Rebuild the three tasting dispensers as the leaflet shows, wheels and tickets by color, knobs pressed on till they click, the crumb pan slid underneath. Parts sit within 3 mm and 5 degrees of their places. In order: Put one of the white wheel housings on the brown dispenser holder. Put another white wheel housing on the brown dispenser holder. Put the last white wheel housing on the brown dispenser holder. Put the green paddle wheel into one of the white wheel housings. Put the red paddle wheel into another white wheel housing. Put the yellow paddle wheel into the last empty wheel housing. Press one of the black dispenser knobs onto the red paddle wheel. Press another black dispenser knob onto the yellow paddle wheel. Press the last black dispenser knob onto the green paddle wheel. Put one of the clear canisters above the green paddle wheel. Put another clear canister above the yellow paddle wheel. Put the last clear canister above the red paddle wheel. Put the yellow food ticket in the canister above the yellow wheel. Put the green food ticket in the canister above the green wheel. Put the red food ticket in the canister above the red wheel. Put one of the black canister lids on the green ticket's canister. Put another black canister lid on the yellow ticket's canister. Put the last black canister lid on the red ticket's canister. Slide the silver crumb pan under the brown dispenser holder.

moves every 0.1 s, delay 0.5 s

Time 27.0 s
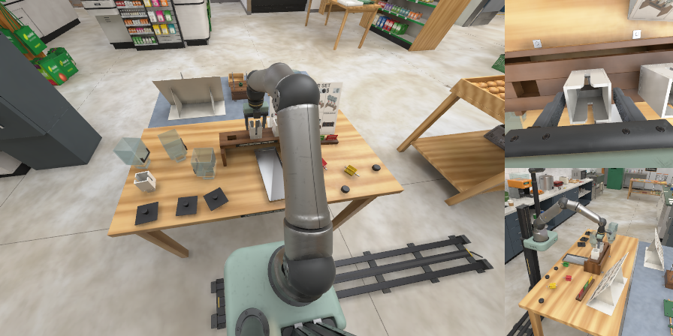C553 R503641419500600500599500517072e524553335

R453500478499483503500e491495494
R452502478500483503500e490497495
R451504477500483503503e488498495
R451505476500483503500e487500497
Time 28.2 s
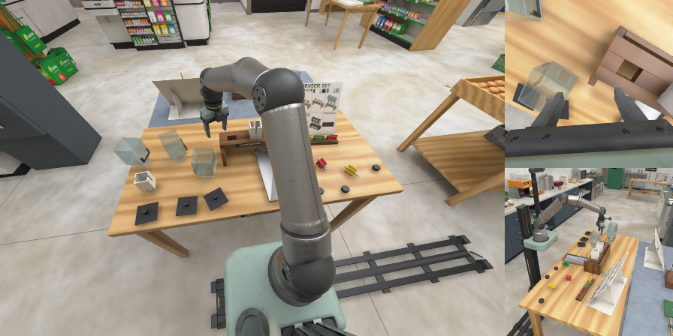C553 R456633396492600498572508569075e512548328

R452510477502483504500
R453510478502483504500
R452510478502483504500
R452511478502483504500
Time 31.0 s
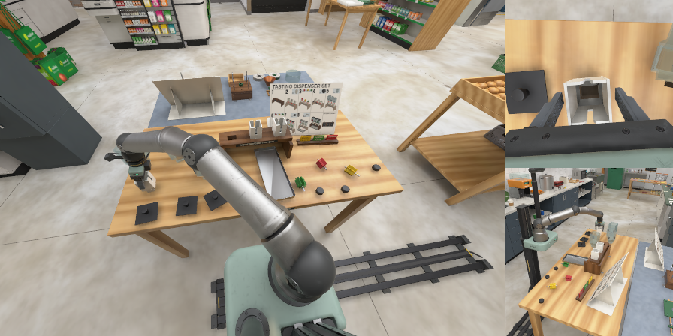C553 R372669356475597493472500596078e466587326

R500500500500500500490
R500500500500500500490
hold
hold
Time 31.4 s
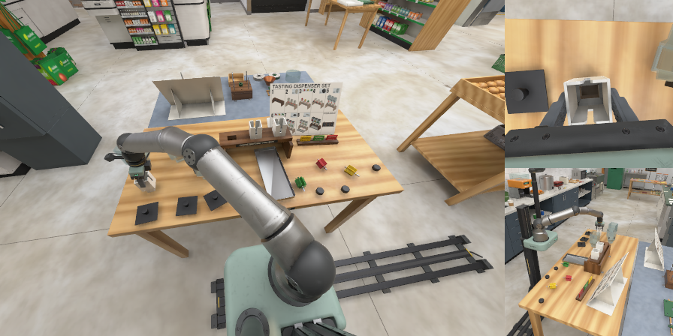C553 R372669356475597493472500596057e466587326

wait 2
R502488501500503499500
R506475504500507498500
R514464508499512498500
R522460513499516497500
R529459517499518497500
R532461518500519497500
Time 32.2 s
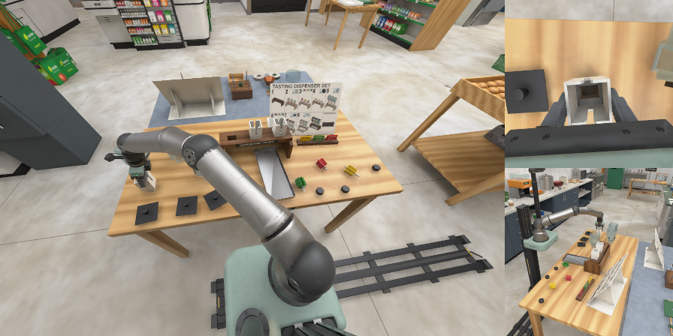C553 R372669356475597493472500596057e467587326

R534464519500519497500e523471499
R535467520500518497500e524474499
R536470521499518498500
R537471521500518499500
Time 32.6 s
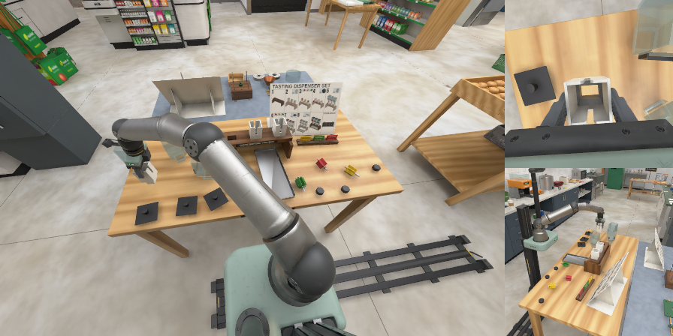C553 R380653361478597497492501600057e471576325

R539473523500518498500
R541476524500519498500
R542480524501519499500
R543481524501518499500
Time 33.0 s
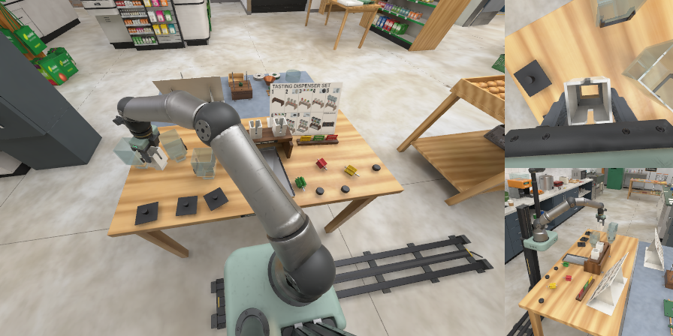C553 R395638370481598503521501598057e481563324

R544484525501518499500
R544488525501518500500
R545491526502519500500
R545494526502519500500
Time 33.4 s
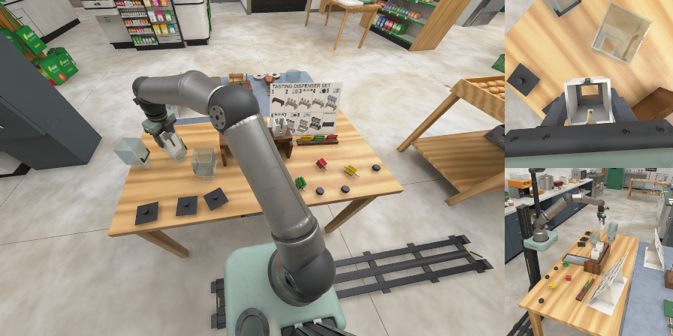C553 R413626380485598508548500588057e491553322

R545499526501518500500
R545503526502518501500
R545508526502518501500
R544512525502518501500
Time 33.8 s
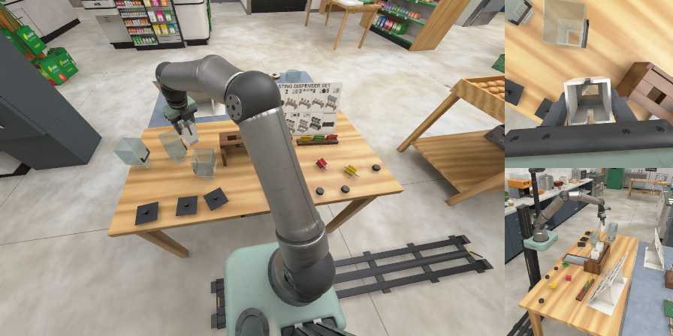C553 R432620391488598514571499570057e500546320

R542518524503518501500
R538522522503518502500
R527522515502514502500
R516519509502510501500
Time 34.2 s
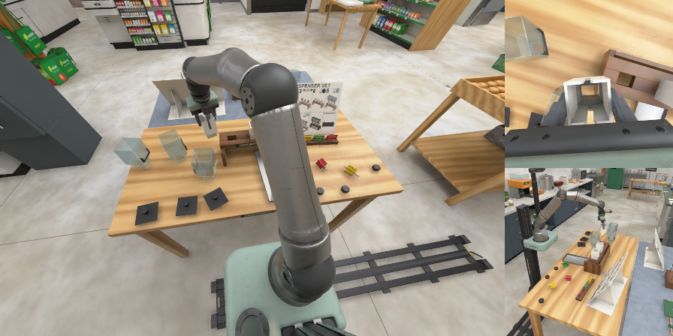C553 R452620403492598519588498547057e507543320

R507511503501505500500
hold
hold
hold
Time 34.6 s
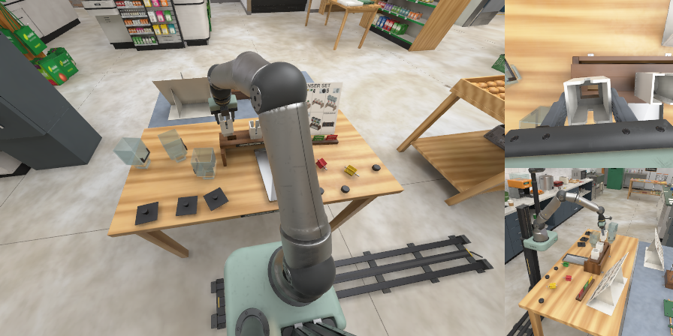C553 R470629413495597524598499522057e511543322

R499505500
R500510500
R500514500
R500515500
R500517500
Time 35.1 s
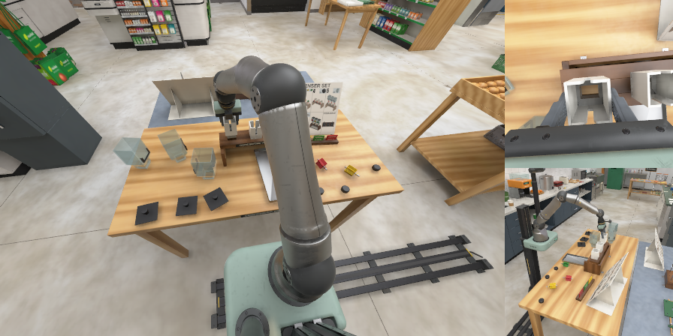C553 R472633415496597526599500516057e512544323

R500516500
R500509500
hold
R500500500
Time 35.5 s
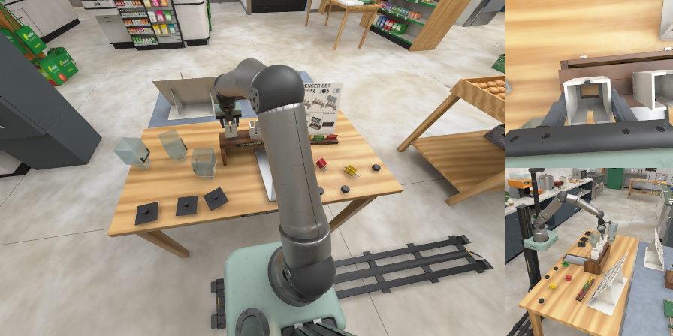C553 R472636415496597526599500516057e511545324

hold
R500500500500500500515
hold
hold
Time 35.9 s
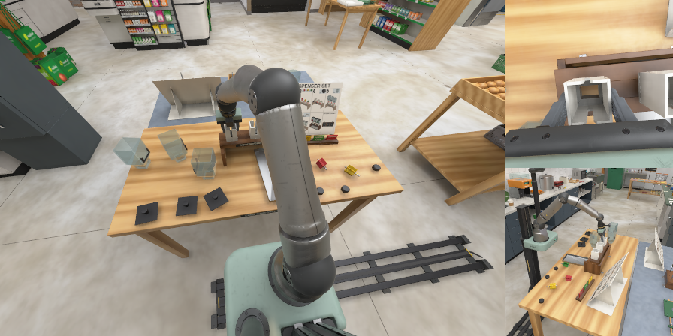C553 R472643415496597526599500516057e510547326

hold
hold
hold
R500487500
R500475499
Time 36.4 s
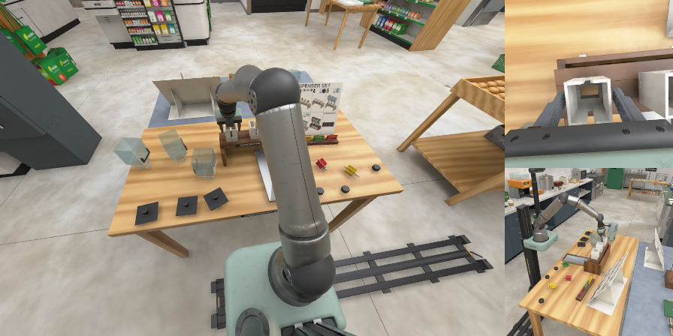C553 R472643415496597526599500516072e510547326

R503473496500502501500
R507478493499505501500
R517486484498510502500
R527494474497514503504
R534501469496517504500
R536506468496518504507
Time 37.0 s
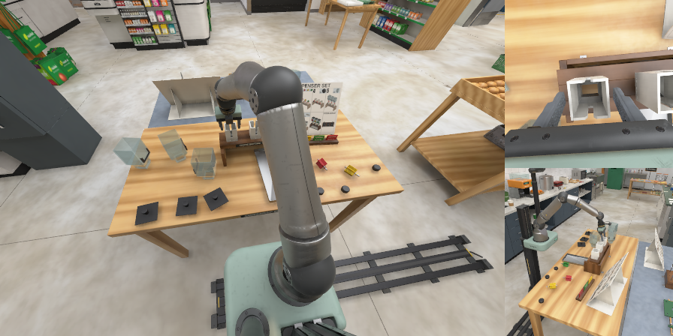C553 R472637414496596526599500516072e511545324

R537510468496518503500
R537511469496517503506
R537513471496518503500
R538514472496518502506
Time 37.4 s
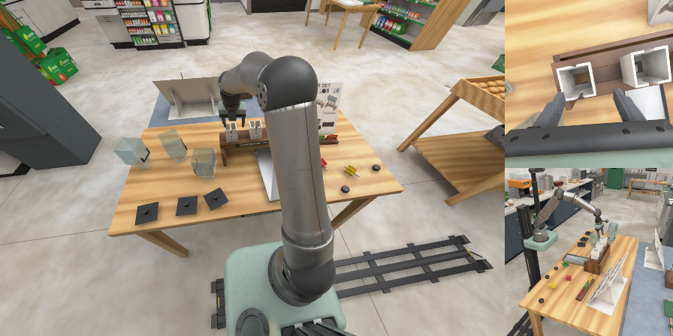C553 R478631409497597524600502505072e515538317

R538514473496518502500
R538515474496518502506
R539517475496518502500
R539518476496518502500
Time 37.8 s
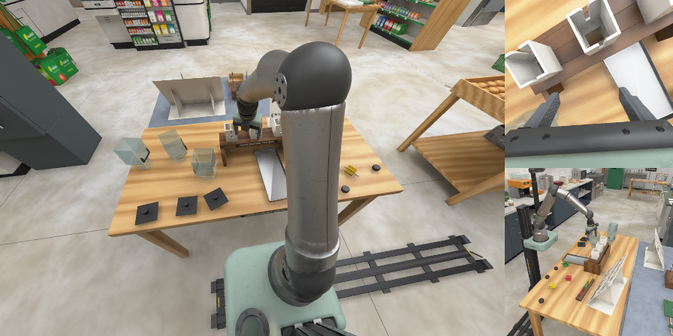C553 R496635394497598519596508474089e521532307

R539518477496518501500
R540519479496518501500
R540521480496518501500
R541522481496518501500
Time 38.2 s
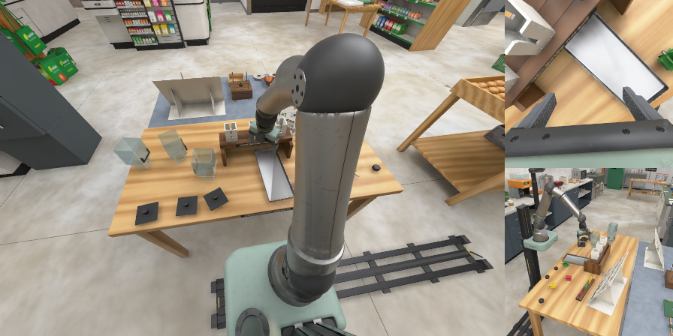C553 R513641381498599515585509448101e526528302

R540522483497518501500
R540523486497518500500
R538526488496518500500
R535527490497517500500
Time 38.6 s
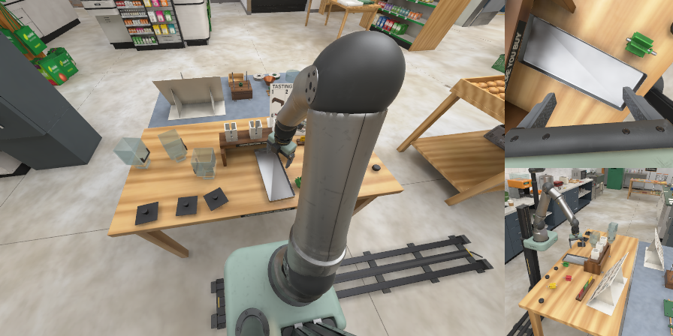C553 R531649371499600509566508426101e530528301

R526525494498513499500
R515520497498509499500
R507511499499505500500
hold
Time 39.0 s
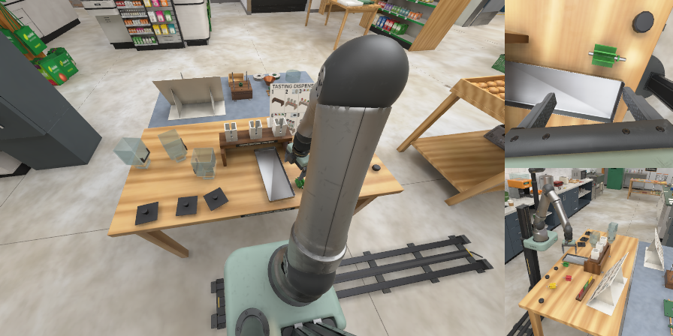C553 R549659364499600504543504410101e535530307

hold
hold
hold
hold
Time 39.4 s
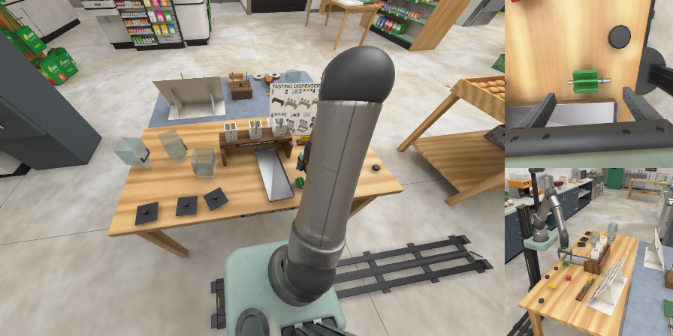C553 R560670361500600500524500403101e539536316

R499510500
R499519500
R500523500
R500522500
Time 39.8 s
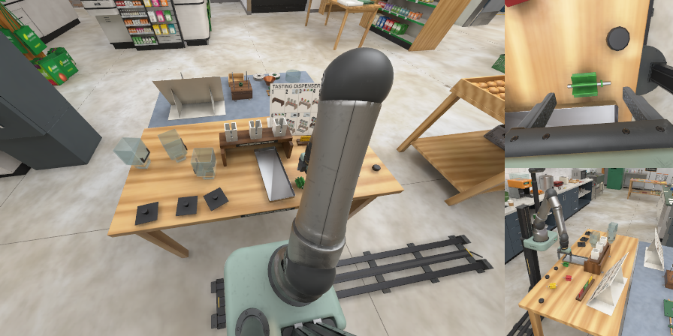C553 R561671361500600500522500403101e540536316

R500520500
R500516500
R500509500
hold
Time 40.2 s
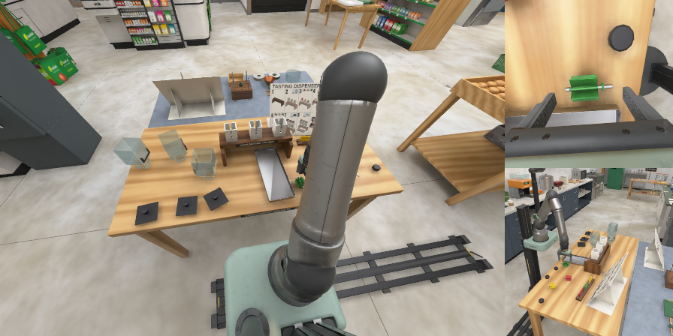C553 R561676361500600500522500403101e540538319

hold
R500500500500500499460
R500500500500500499460e502500500
R500500500500500500460e504500499
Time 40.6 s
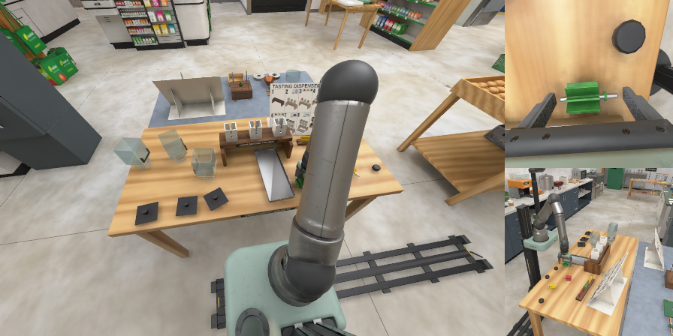C553 R561684361500600500522500403101e543544326

R501500500500500500490
R499500500500500500490
R499500500500500500490
hold
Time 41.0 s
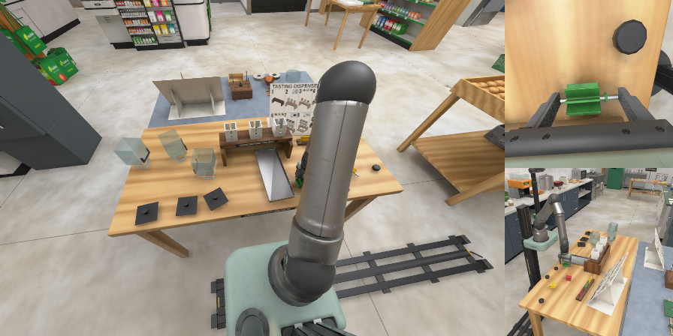C553 R561685361501600500523500403083e543544326

hold
hold
hold
R499487502
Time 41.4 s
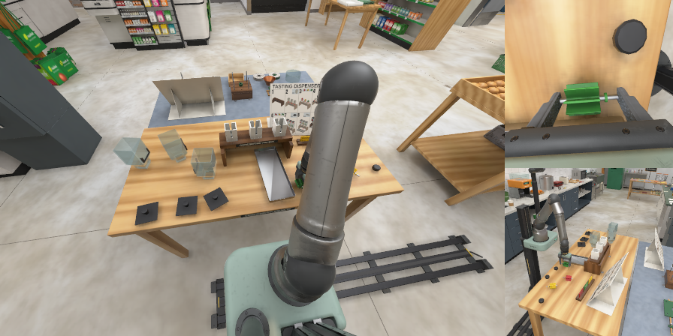C553 R561685361501600500522500403083e543544326

R498472505
R495460512
R492454520500501500500
R489453526
R488455529500501500500
R487457532
R486458533500501500500
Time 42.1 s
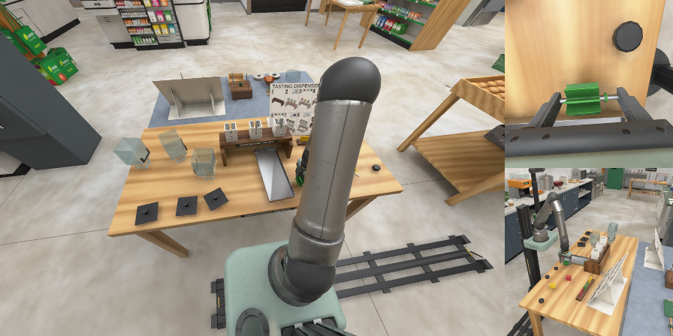C553 R560679362501600500522500403083e541541322

R485460535500501500500
R485463537500501500500
R484466540500501500500
R483468541500502500500
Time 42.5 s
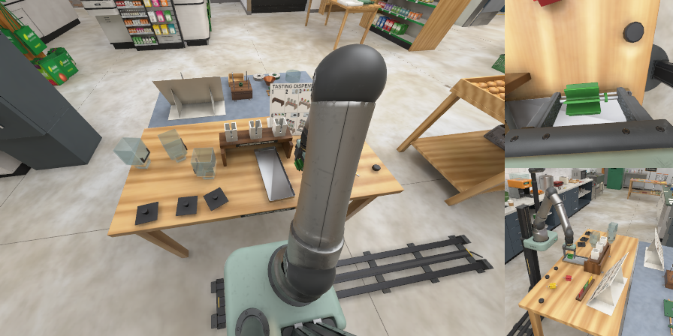C553 R556658373501600500521500402083e535534313

R481472543
R481477545
R481485546501501500500
R481494544
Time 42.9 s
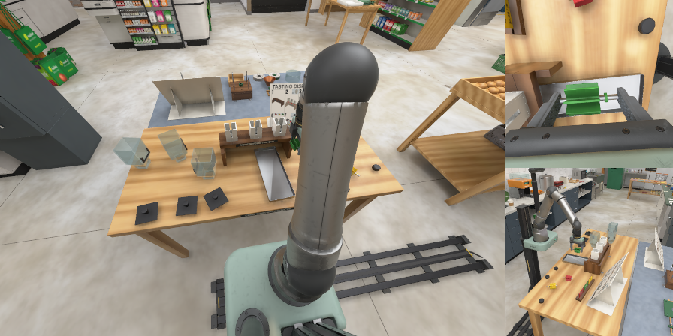C553 R549640388501600500520500402083e531534313

R486505533
R492512519
R498508508
R500502502
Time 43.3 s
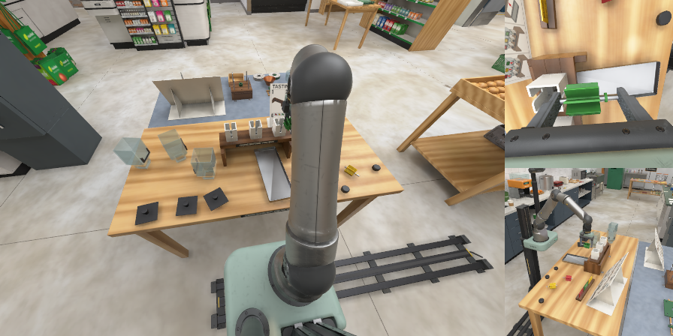C553 R541627407501600500518499402083e528540322

hold
hold
R500505500500501500500
R500510500500501499500
